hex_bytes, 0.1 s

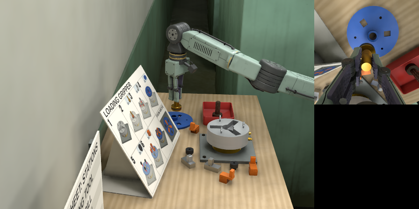R 75 672 1611, -1 100 -1, 66 1 75, 18. Base. Camera 1656, 0 40 92, 100 0 0

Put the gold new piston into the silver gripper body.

6EF7E07A480480B823EC1800800800
